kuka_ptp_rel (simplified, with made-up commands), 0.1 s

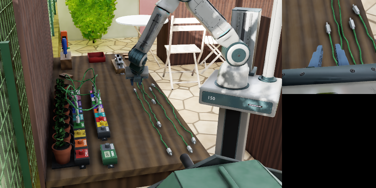R joints 64 37 8 114 -61 51 -38, 195 -455 89, -52 -31 -79, -51 86 0, 29. Torso joints 562. Base. Camera 1598 255 699, -83 -40 -39, -44 90 0

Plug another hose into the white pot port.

PTP_REL {A1 -0.70, A2 0.92, A3 -1.16, A4 1.08, A5 -3.97, A6 -0.39, A7 2.14}
